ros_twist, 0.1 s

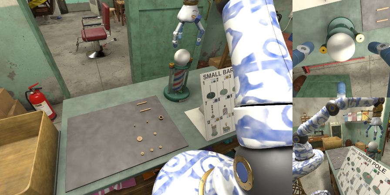R 554 -340 325, -1 0 -100, 84 54 -1, 105, tips 0 -61 146, 52 30 146, -52 30 146. Base. Camera 103 212 589, 61 -44 -66, -59 -80 -1

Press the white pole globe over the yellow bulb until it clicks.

twist: {linear: {x: -0.154, y: 0.106, z: 0.130}, angular: {x: 0.00, y: 0.00, z: 0.00}}
gripper: {position: 0.108}
thumb: {thumb_x: 0.000, thumb_y: 0.000, thumb_z: 0.000}
index: {index_x: 0.000, index_y: 0.000, index_z: 0.000}
middle: {middle_x: 0.000, middle_y: 0.000, middle_z: 0.000}
cmd_vel: {linear: {x: 0.000, y: 0.000}, angular: {z: 0.00}}
